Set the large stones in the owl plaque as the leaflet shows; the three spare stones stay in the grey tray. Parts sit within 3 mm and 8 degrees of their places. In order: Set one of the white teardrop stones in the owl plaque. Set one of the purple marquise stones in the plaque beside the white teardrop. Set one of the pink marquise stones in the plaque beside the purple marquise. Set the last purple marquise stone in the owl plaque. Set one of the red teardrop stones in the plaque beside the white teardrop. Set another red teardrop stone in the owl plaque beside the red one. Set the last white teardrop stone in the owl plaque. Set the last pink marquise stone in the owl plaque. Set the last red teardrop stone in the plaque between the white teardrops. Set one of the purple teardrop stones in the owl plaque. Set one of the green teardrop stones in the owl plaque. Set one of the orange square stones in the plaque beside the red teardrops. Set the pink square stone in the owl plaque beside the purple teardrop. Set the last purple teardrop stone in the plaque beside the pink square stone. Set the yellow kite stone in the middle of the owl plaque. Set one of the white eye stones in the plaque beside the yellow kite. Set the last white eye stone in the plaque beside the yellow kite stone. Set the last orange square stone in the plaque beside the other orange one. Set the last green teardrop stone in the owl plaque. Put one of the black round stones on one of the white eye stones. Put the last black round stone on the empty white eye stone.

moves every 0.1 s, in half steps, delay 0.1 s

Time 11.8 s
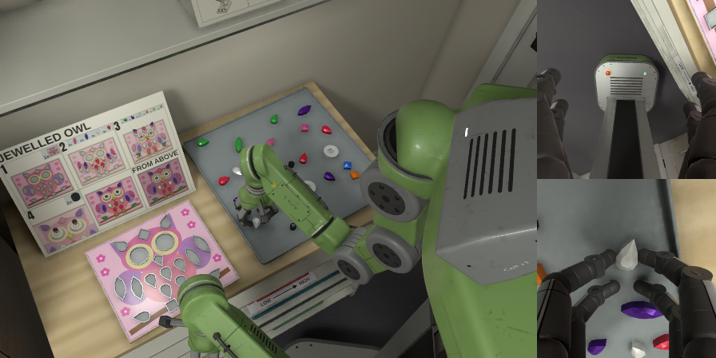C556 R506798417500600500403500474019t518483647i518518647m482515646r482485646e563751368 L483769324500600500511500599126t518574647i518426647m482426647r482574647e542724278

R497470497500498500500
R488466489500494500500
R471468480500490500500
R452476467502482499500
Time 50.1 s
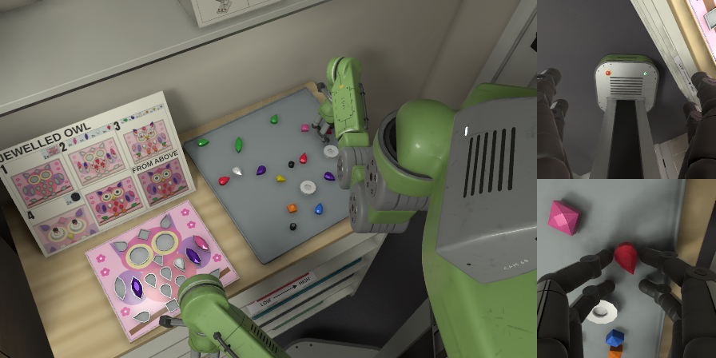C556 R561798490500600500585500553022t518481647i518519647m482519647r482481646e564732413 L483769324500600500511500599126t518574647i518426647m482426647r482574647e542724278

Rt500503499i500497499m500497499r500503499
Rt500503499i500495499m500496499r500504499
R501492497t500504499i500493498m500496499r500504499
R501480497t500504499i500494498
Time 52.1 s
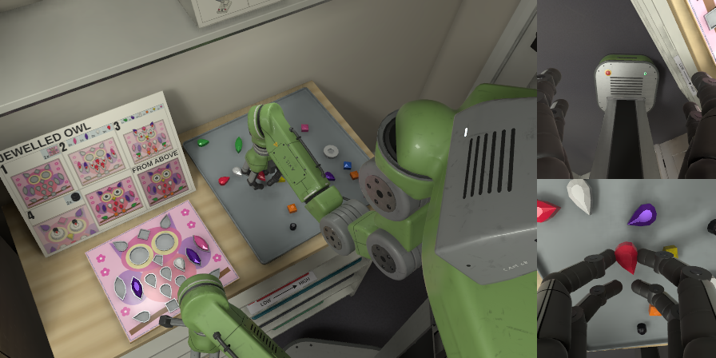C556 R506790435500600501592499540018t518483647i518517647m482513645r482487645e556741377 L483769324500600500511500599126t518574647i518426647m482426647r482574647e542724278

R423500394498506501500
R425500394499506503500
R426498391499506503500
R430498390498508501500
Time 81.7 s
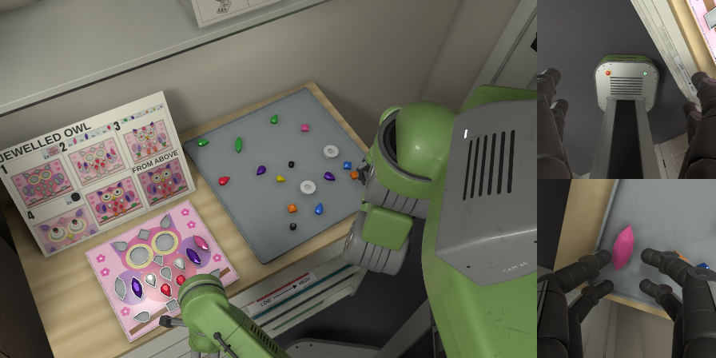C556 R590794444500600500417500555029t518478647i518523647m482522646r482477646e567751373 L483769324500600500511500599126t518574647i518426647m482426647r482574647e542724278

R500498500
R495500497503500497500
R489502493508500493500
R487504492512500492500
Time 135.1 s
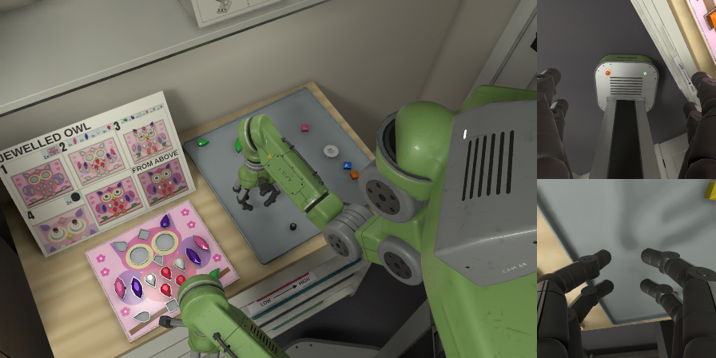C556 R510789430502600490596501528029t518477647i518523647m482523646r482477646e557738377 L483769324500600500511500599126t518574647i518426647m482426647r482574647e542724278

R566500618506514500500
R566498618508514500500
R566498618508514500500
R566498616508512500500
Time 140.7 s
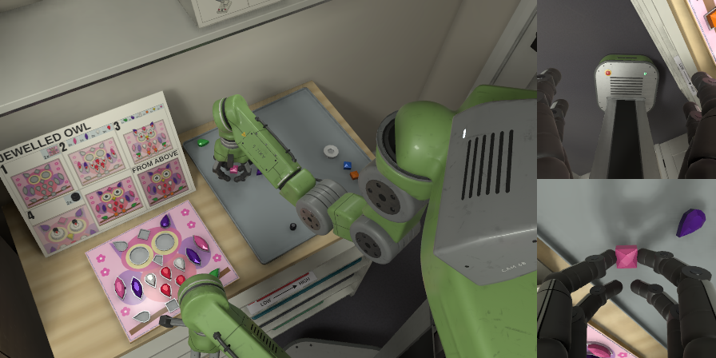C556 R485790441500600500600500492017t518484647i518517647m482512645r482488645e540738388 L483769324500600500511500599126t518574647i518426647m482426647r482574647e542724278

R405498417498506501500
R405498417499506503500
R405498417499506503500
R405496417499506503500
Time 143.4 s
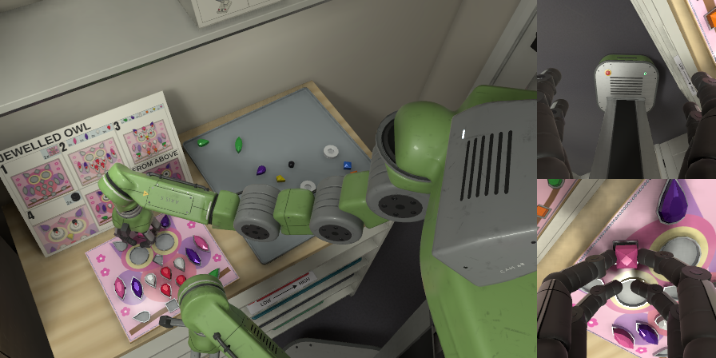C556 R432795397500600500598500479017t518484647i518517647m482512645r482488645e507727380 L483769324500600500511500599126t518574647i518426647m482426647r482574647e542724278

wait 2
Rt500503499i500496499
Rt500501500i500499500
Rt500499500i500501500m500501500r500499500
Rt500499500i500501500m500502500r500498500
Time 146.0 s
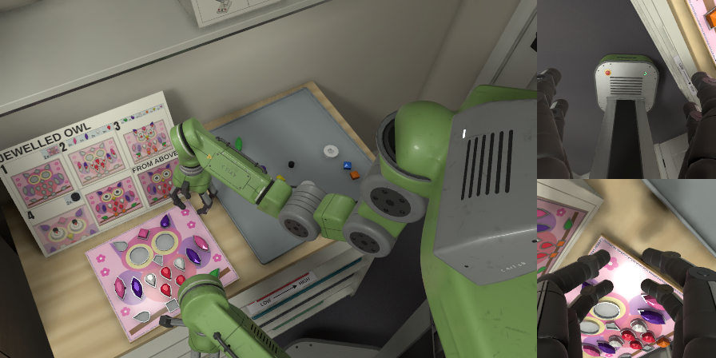C556 R471789424496599491595501470031t518476647i518524647m482524647r482477646e537738387 L483769324500600500511500599126t518574647i518426647m482426647r482574647e542724278

R607498575492508500500
R608500577494508502500
R607500575494508502500
R596504564494508500500
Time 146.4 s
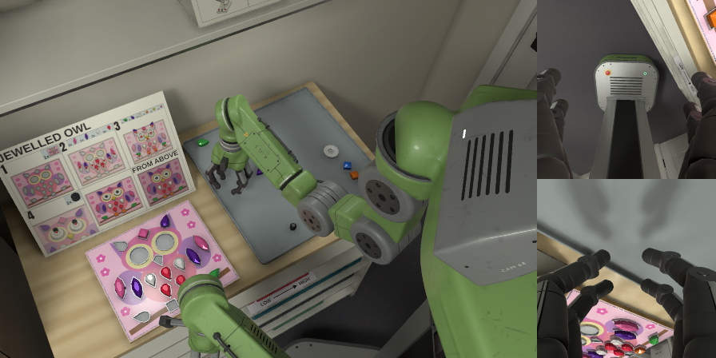C556 R493789440493599485593501464031t518476647i518524647m482524647r482477646e547738391 L483769324500600500511500599126t518574647i518426647m482426647r482574647e542724278

R577510553496506499500
R553514536497504499500
R534514521498502501500
R518510509
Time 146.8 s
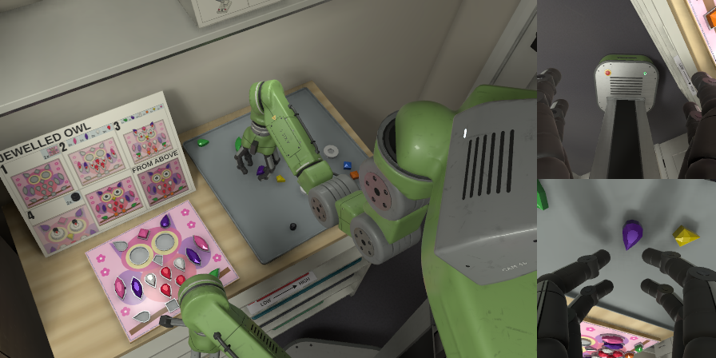C556 R507791450492598482592500460031t518476647i518524647m482524647r482477646e550738395 L483769324500600500511500599126t518574647i518426647m482426647r482574647e542724278

R507504502
R502502499
hold
hold
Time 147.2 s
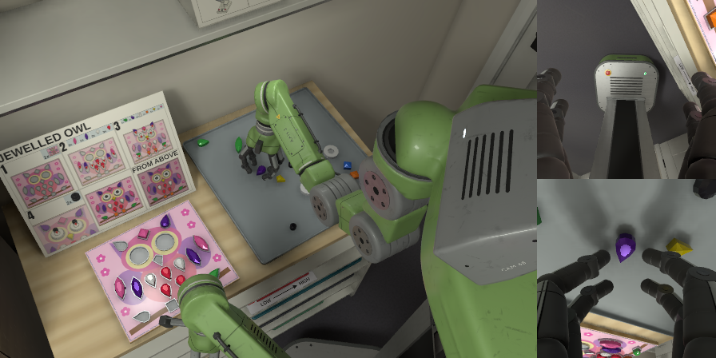C556 R508793451492598482592500460031t518476647i518524647m482524647r482477646e550738395 L483769324500600500511500599126t518574647i518426647m482426647r482574647e542724278

R501498497
hold
hold
R501498497
R501498496
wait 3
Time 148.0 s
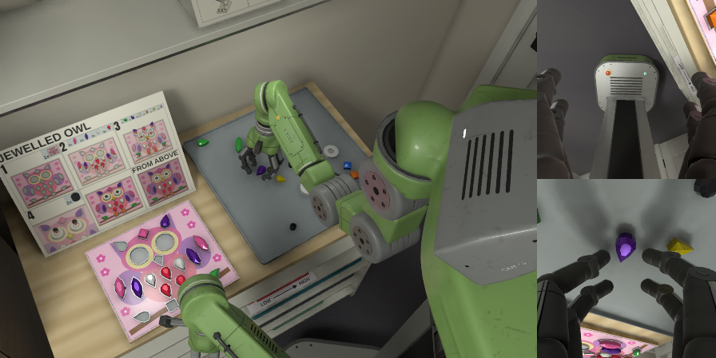C556 R508793451492598482592500460031t518476647i518524647m482524647r482477646e550738394 L483769324500600500511500599126t518574647i518426647m482426647r482574647e542724278

R502510499
R502520499
R502520499
R502514499
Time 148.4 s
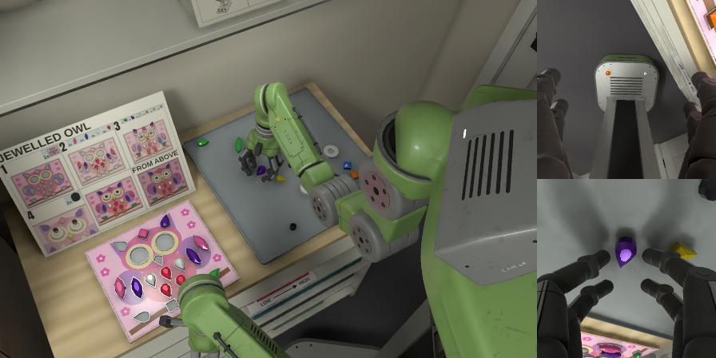C556 R508796451492598482592500460031t518476647i518524647m482524647r482477646e550739395 L483769324500600500511500599126t518574647i518426647m482426647r482574647e542724278

hold
hold
hold
Rt500506499i500494499m500495500r500504500
Ri500494500
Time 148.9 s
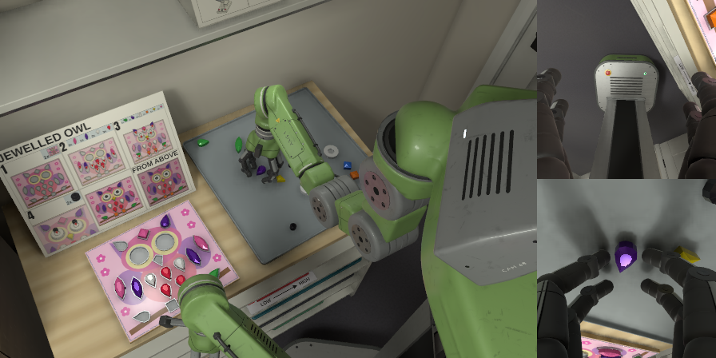C556 R508797451492598482592500460030t518477647i518523647m482523647r482477646e550739395 L483769324500600500511500599126t518574647i518426647m482426647r482574647e542724278

Rt500506500m500495500r500504500
Rt500505500i500495500m500495500r500504500
Ri500496500m500496500r500504500
Rt500501500i500499500m500499500r500501500
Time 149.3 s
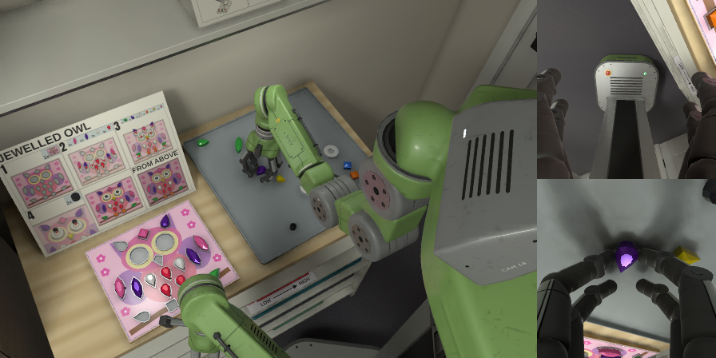C556 R508797451492598482592500460019t518483647i518518647m482517647r482482646e550739395 L483769324500600500511500599126t518574647i518426647m482426647r482574647e542724278

Rt500503499i500495498m500497499r500503499
Rr500502499
R501492497t500505499i500493498m500496499r500503499
R501480497
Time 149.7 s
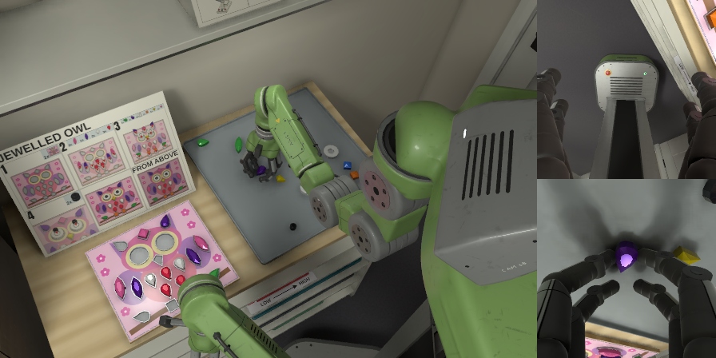C556 R508797451492598482592500460018t518483647i518518647m482514646r482485645e550739394 L483769324500600500511500599126t518574647i518426647m482426647r482574647e542724278

R496470495500502500500
R486464488500506500500
R467468475500512500500
R446478462500522500500
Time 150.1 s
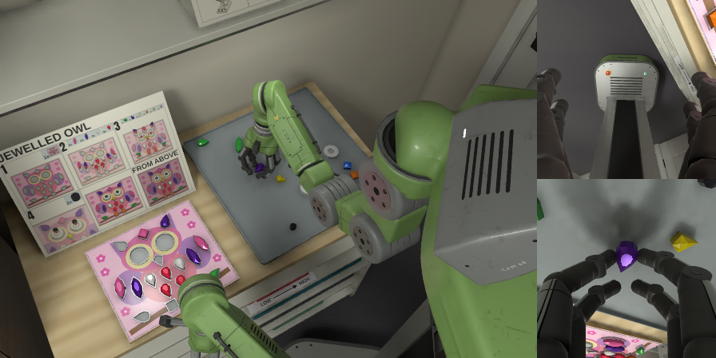C556 R505790449491598482590500456018t518484647i518518647m482512646r482486645e549738393 L483769324500600500511500599126t518574647i518426647m482426647r482574647e542724278

R423488449500530500500
R402494436500536500500
R392496429500540500500
R388498424498542501500
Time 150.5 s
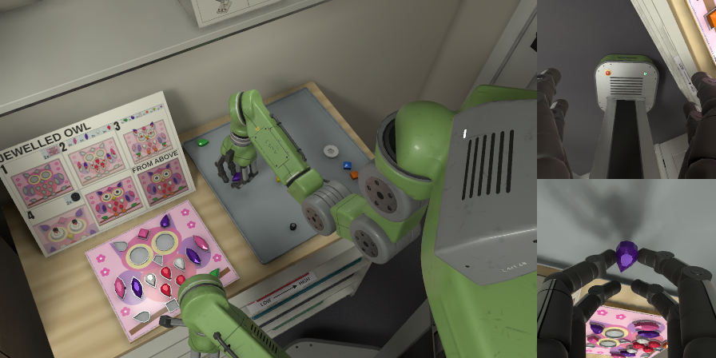C556 R485789436488598486576500435018t518484647i518518647m482512646r482486645e544740389 L483769324500600500511500599126t518574647i518426647m482426647r482574647e542724278

R388498424499544503500
R389498426501544502500
R391498427501544502500
R391498425499542503500
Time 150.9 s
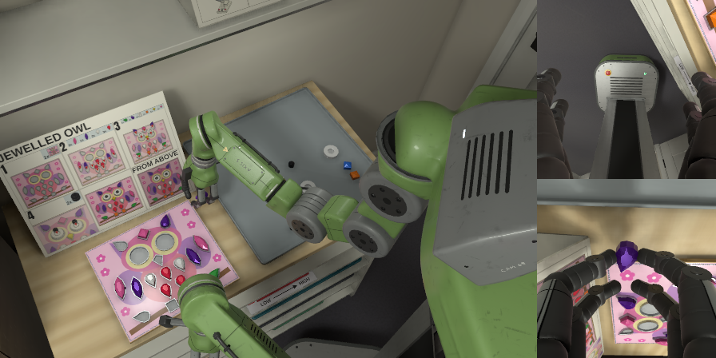C556 R461789421484598490552500414018t518484647i518518647m482512645r482486645e535741386 L483769324500600500511500599126t518574647i518426647m482426647r482574647e542724278

R389498428499542503500
R389496428501544502500
R391496427501544504500
R391496427501542504500
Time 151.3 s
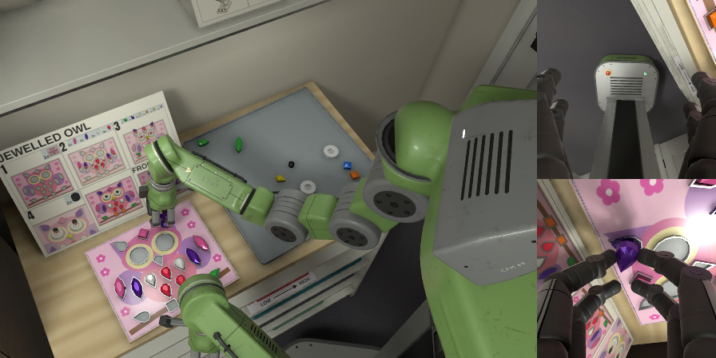C556 R438789406482598495523500403018t518484647i518518647m482512646r482486645e521737383 L483769324500600500511500599126t518574647i518426647m482426647r482574647e542724278

R400498435501540502500
R415496443501534502500
R436498457501526502500
R459502471501516504500
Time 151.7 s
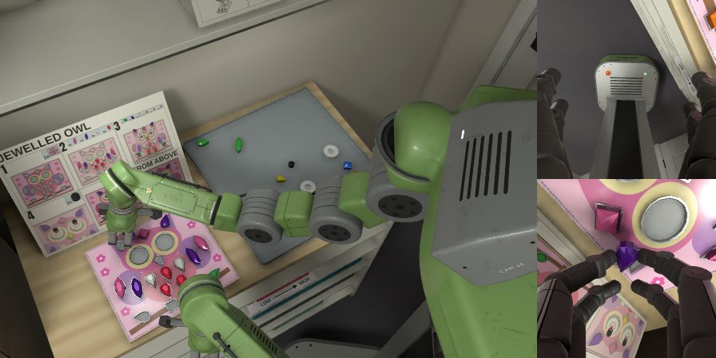C556 R419789394481598501498500400018t518484647i518518647m482512645r482486645e507729378 L483769324500600500511500599126t518574647i518426647m482426647r482574647e542724278

R479506486499510503500
R494508495
R500506500501500502500
hold
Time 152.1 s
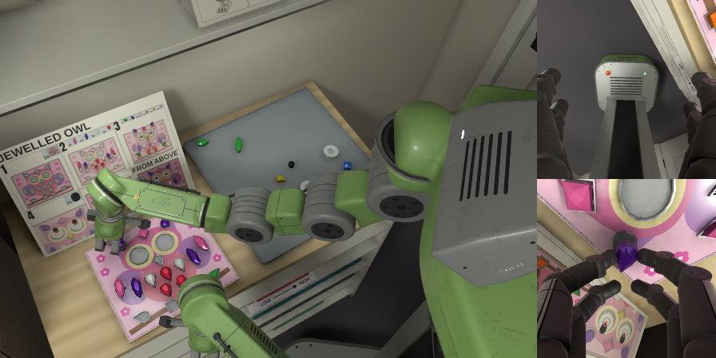C556 R416791392481598501494500400018t518484647i518518647m482512645r482486645e505727378 L483769324500600500511500599126t518574647i518426647m482426647r482574647e542724278

hold
R502498499
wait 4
R503498501t500504498i500495499
hold
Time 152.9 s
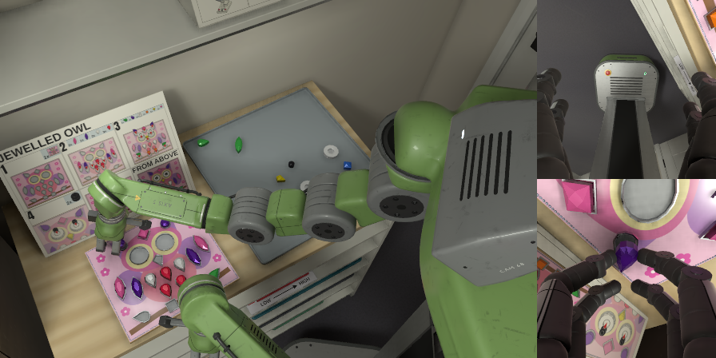C556 R416791393480598501494500400018t518484647i518518647m482512646r482486645e505727378 L483769324500600500511500599126t518574647i518426647m482426647r482574647e542724278

hold
hold
R502506499
R502514499
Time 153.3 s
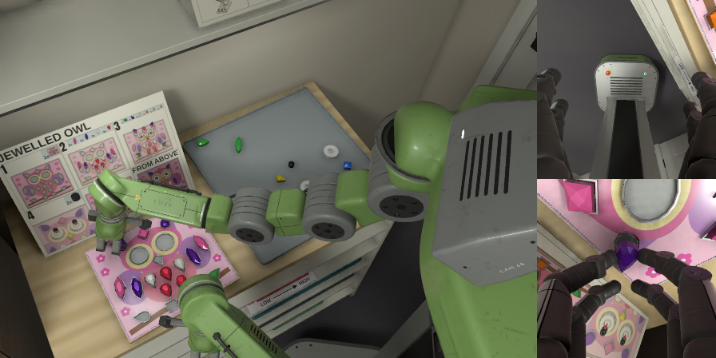C556 R416792393480598501494500400018t518484647i518519647m482512646r482486645e505727378 L483769324500600500511500599126t518574647i518426647m482426647r482574647e542724278

R502516499
R502510499
hold
R501500497
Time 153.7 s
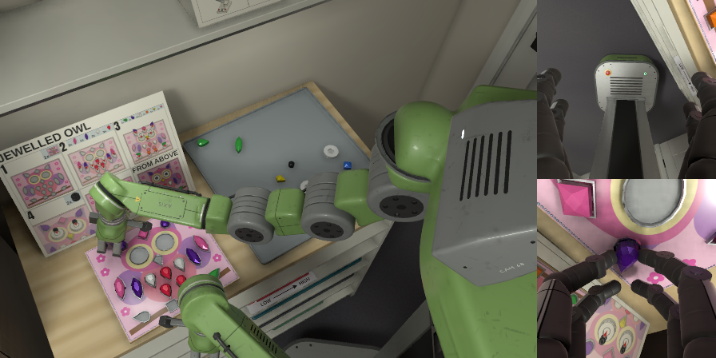C556 R416795393480598501494500400018t518484647i518519647m482512646r482486645e504727378 L483769324500600500511500599126t518574647i518426647m482426647r482574647e542724278

hold
hold
Rt500503499i500495499
Rt500501500i500498500
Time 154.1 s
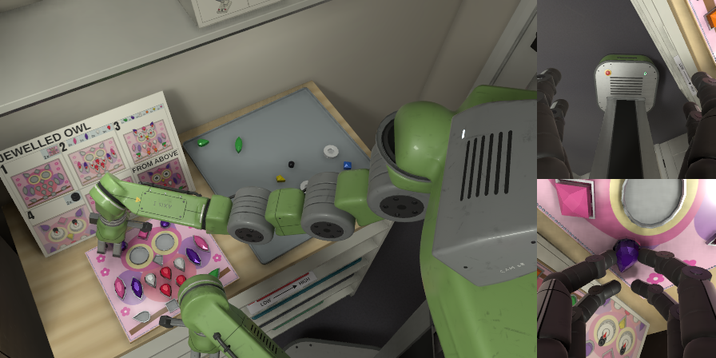C556 R416795393480598501494500400018t518484647i518518647m482512646r482486645e504727378 L483769324500600500511500599126t518574647i518426647m482426647r482574647e542724278

Rt500499500i500501500m500501500r500499500
Rt500499500i500502500m500502500r500498500
Rt500498500i500502500m500503500r500497500
Rt500497500i500503500m500503500r500497500
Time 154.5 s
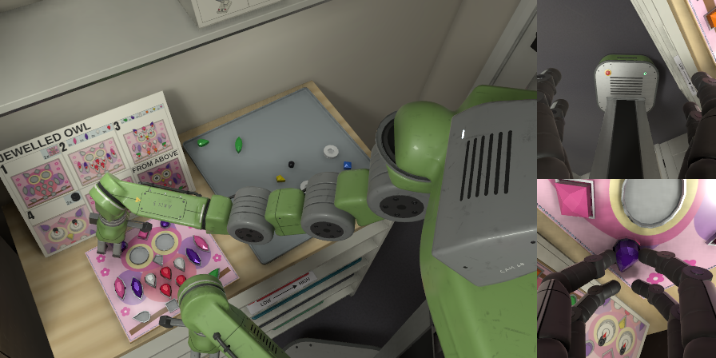C556 R416795393480598501494500400021t518482647i518520648m482514645r482484645e504727378 L483769324500600500511500599126t518574647i518426647m482426647r482574647e542724278

R504498499t500495499i500504499m500507500r500495500
Rt500496500i500502499m500507501r500496501
Rr500496501
hold
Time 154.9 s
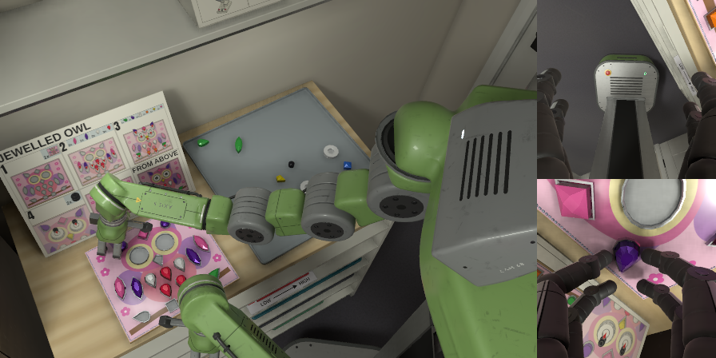C556 R416795393480598501494500400029t518478647i518523647m482521646r482479646e505728378 L483769324500600500511500599126t518574647i518426647m482426647r482574647e542724278

R502496499
R502486499
R503474501m500501500r500499500
R512468505500498500500
R524472511499498498500
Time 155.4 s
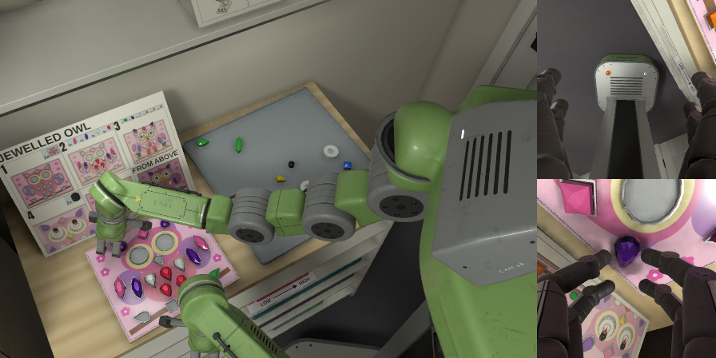C556 R416792393480598501495500400029t518477647i518523647m482522646r482478646e506728378 L483769324500600500511500599126t518574647i518426647m482426647r482574647e542724278

R547484523499498496500
R568494535499498496500
R590500545500496494500
R605500553500496494500
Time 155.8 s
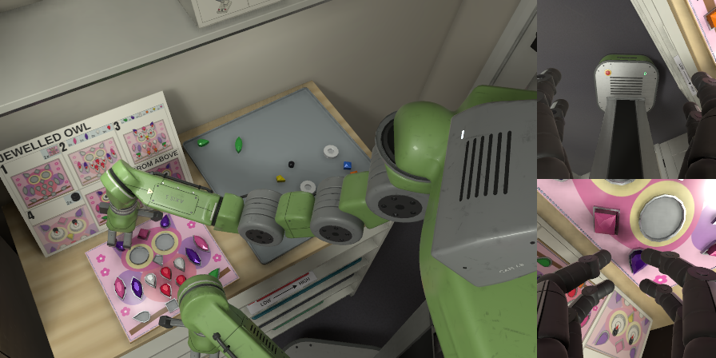C556 R427789399482598500496500400029t518477647i518523647m482522646r482478646e515735380 L483769324500600500511500599126t518574647i518426647m482426647r482574647e542724278

R612500557500496494500
R613502559500496492500
R613502559501494491500
R613502559501494491500
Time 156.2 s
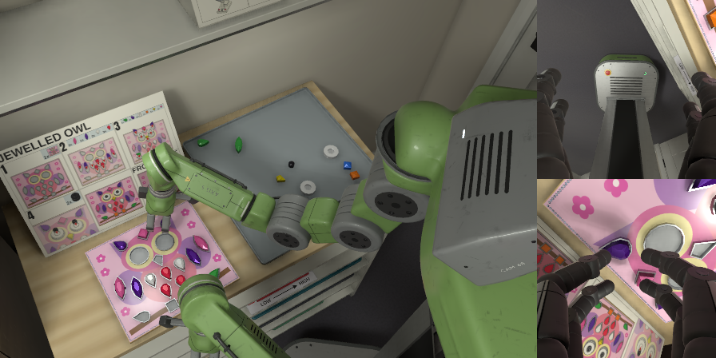C556 R450789411486599500499500400029t518477647i518523647m482522646r482478646e531742382 L483769324500600500511500599126t518574647i518426647m482426647r482574647e542724278

R613500559500496492500
R613500559500496492500
R613500559501496491500
R613502559501494491500
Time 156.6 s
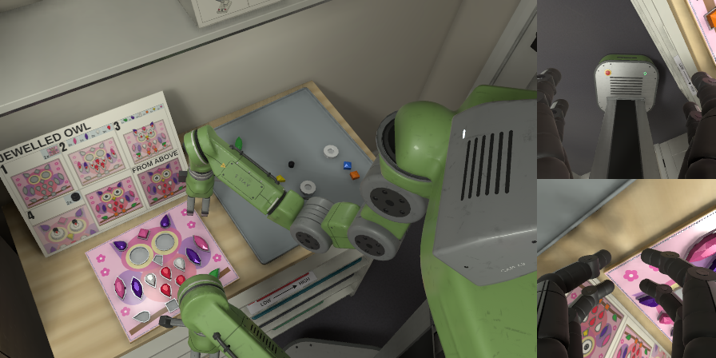C556 R474789424490599500503500400029t518477647i518523647m482522646r482478646e544744382 L483769324500600500511500599126t518574647i518426647m482426647r482574647e542724278

R613502559501494491500
R613500561501496491500
R613500559501496491500
R610502558501496491500
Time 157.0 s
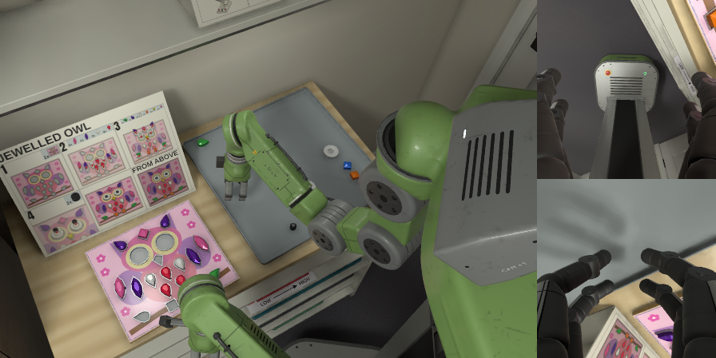C556 R497789436495600500506500400029t518477647i518523647m482522646r482478646e553744381 L483769324500600500511500599126t518574647i518426647m482426647r482574647e542724278

R597508549501496491500
R582512541500496494500
R557516528501498496500
R535514518501498496500
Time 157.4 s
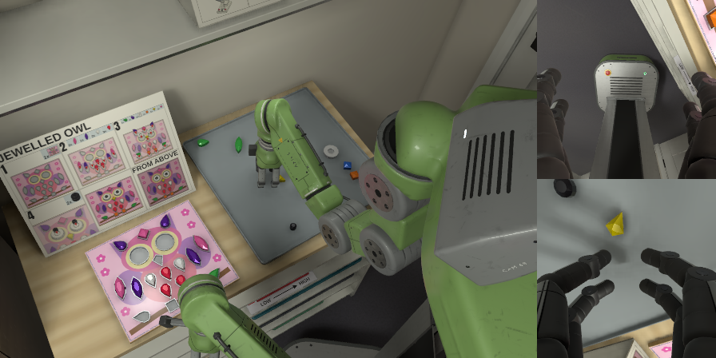C556 R516791446498600499509499400029t518477647i518523647m482522646r482478646e556744382 L483769324500600500511500599126t518574647i518426647m482426647r482574647e542724278

R517510507
R506506500
hold
hold
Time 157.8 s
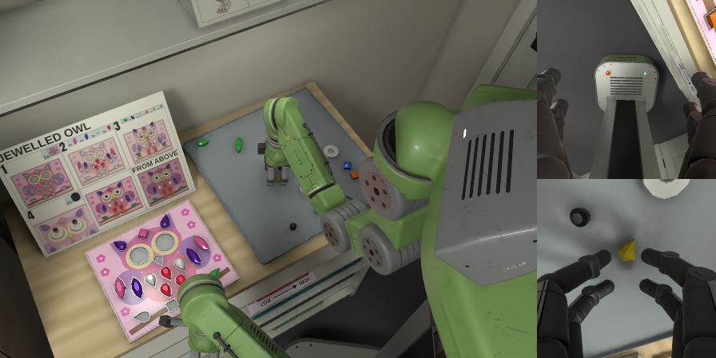C556 R519793448500600499510499400029t518477647i518523647m482522646r482478646e556744382 L483769324500600500511500599126t518574647i518426647m482426647r482574647e542724278

hold
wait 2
R501500497
hold
hold
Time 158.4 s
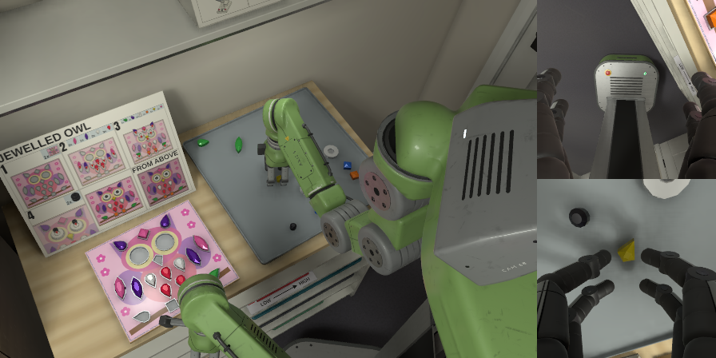C556 R519794448500600500510500400029t518477647i518523647m482522646r482478646e556744382 L483769324500600500511500599126t518574647i518426647m482426647r482574647e542724278

hold
R503510497
R501520497
R501520497
R501514497
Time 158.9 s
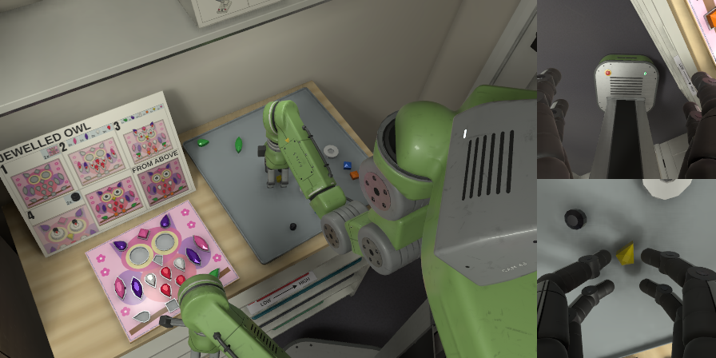C556 R519796448500600499510499400029t518477647i518523647m482522646r482478646e557745382 L483769324500600500511500599126t518574647i518426647m482426647r482574647e542724278

R502506499
hold
hold
Rt500504500i500497500m500498500r500502500
Rt500506500i500495500m500495500r500504500
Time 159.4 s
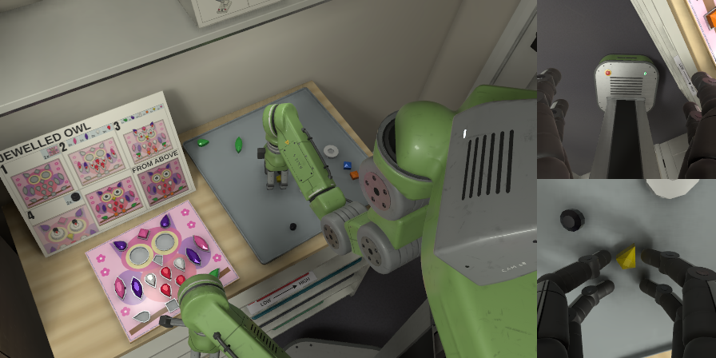C556 R519798448500600500510500400029t518478647i518523647m482522646r482478646e557746381 L483769324500600500511500599126t518574647i518426647m482426647r482574647e542724278

Ri500495500
Rt500506500i500495500m500495500r500504500
Ri500495500m500495500r500504500
Rr500504500
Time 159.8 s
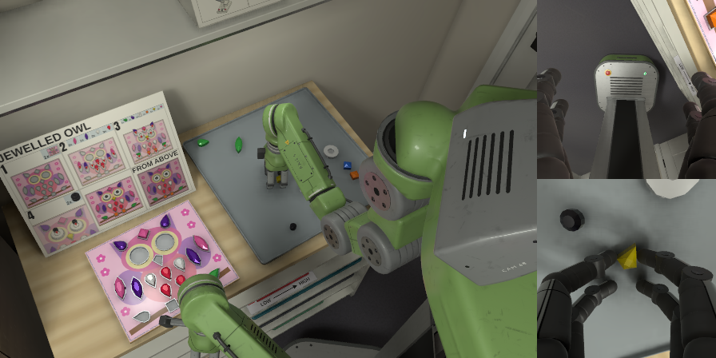C556 R519798448500600500510500400017t518484647i518518647m482517646r482482646e557746381 L483769324500600500511500599126t518574647i518426647m482426647r482574647e542724278

Rt500503499i500497499m500499500r500501500
Rt500504498i500495498m500498499r500502499
R501496497t500506498i500493498m500497499r500503499
R501486497
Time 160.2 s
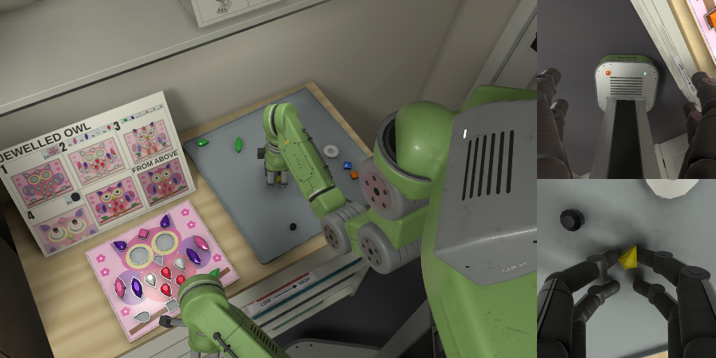C556 R519798448500600500510500400016t518485647i518517647m482514646r482485646e557746381 L483769324500600500511500599126t518574647i518426647m482426647r482574647e542724278

R501474497
R493466492502502499500
R482464483502504499500
R463472468500508500500
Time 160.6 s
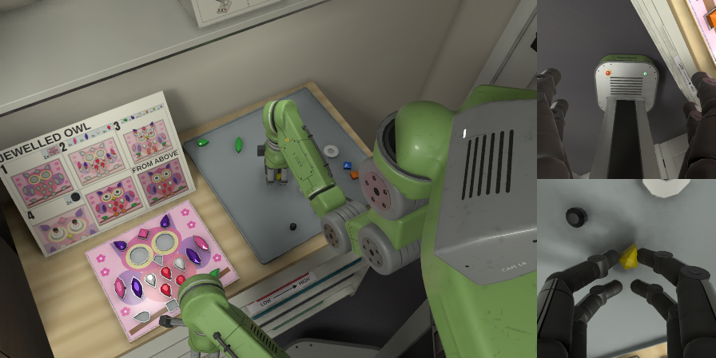C556 R518793447500600500509500400015t518486647i518517647m482512646r482487645e556744381 L483769324500600500511500599126t518574647i518426647m482426647r482574647e542724278

R446482454500512500500
R426490439500516500500
R415496430499520503500
R407498424499522503500
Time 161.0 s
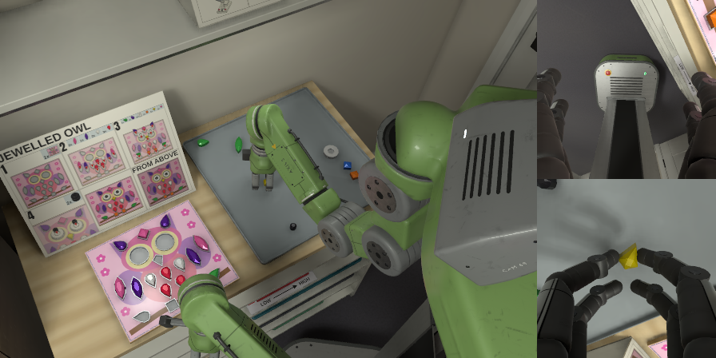C556 R505790436501600501499501400015t518486647i518517647m482512646r482487645e553745379 L483769324500600500511500599126t518574647i518426647m482426647r482574647e542724278

R407498422498522501500
R407498424498520501500
R407498424499520503500
R407498422499522503500
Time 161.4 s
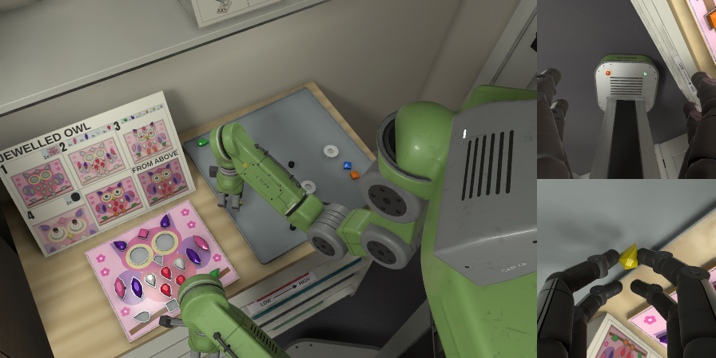C556 R485790421501600500484501401015t518486647i518517647m482512646r482487645e546745379 L483769324500600500511500599126t518574647i518426647m482426647r482574647e542724278

R407498422499522503500
R409498424501522502500
R407498424501520502500
R407498424499520503500
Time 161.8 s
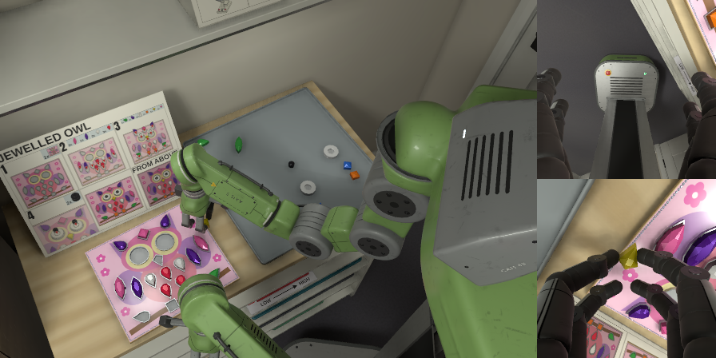C556 R465790405501600501468501405015t518486647i518517647m482512646r482487645e533743377 L483769324500600500511500599126t518574647i518426647m482426647r482574647e542724278

R410498426499520503500
R421498435499518503500
R435498445499516503500
R456500461499512503500
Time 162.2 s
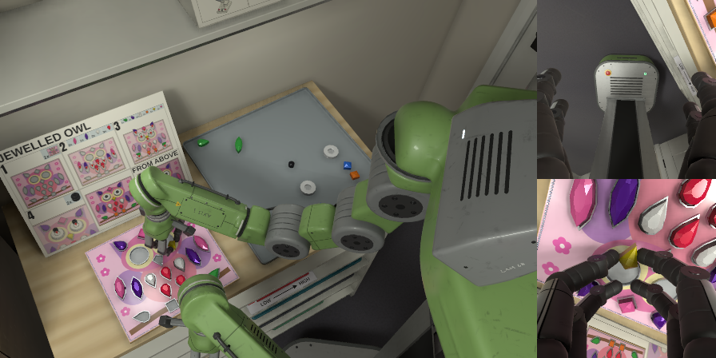C556 R447790390501600501456501410015t518486647i518517647m482512646r482487645e520739375 L483769324500600500511500599126t518574647i518426647m482426647r482574647e542724278

R474504477
R489508491499502503500
R497508499
hold
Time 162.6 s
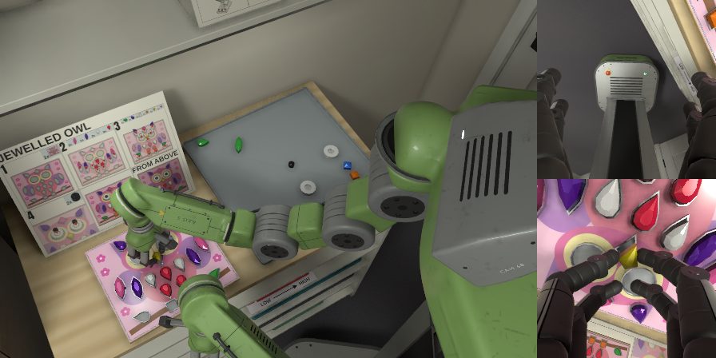C556 R442791386501600500452500412015t518486647i518517647m482512646r482487645e517738374 L483769324500600500511500599126t518574647i518426647m482426647r482574647e542724278

R503502501
R502500499
hold
hold
